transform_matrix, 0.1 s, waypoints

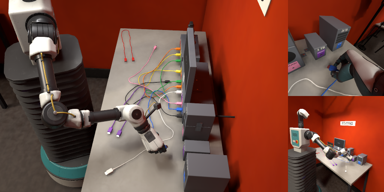R 405 -607 58, 37 6 -93, 16 -99 0, 7, tips 16 31 124, 16 61 125, 7 45 63, -10 43 57, -22 42 51. Base. Camera 132 -1192 1089, 21 65 -73, 95 -31 0
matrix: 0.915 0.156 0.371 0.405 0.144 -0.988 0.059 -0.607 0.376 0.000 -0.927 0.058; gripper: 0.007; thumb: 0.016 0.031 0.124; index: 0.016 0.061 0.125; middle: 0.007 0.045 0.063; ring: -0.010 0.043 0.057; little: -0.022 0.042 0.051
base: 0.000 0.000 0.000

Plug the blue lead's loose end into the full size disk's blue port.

matrix: 0.902 -0.018 0.431 0.397 -0.017 -1.000 -0.007 -0.645 0.431 -0.001 -0.902 0.052; gripper: 0.000; thumb: 0.016 0.039 0.122; index: 0.017 0.053 0.123; ring: -0.010 0.043 0.056; little: -0.021 0.042 0.051
